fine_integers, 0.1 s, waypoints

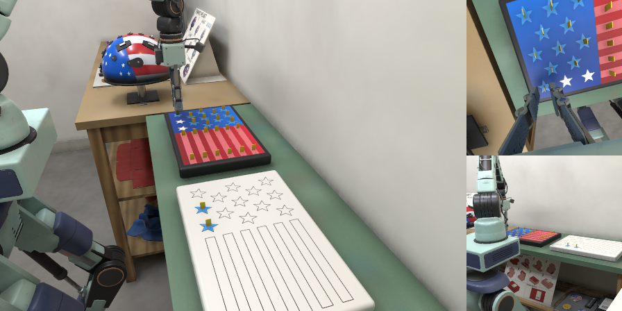R 424 309 77, 0 0 -100, 1 -100 0, 24. Base. Camera 331 -677 442, 23 84 -50, 96 -27 -1
42405,30908,7657,31379,203,-76,2398,0,0,0

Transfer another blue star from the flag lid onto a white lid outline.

42459,30913,5859,31414,5,11,2452,2,-6,3
